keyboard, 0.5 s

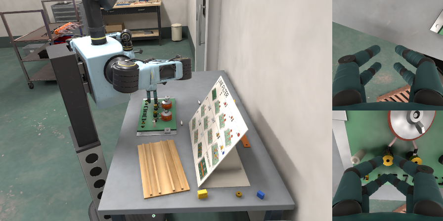R -118 668 1195, 0 100 0, 8 0 -100, 12, tips 18 -14 130, 19 15 131, -19 4 128, -19 -5 127. L -260 565 1431, 0 100 0, 33 0 -94, 25, tips 19 20 131, 19 -20 131, -19 -20 131, -19 20 131. Base. Camera 713, -3 53 85, 100 6 0

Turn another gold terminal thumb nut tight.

R> d1 w8 e22 x12
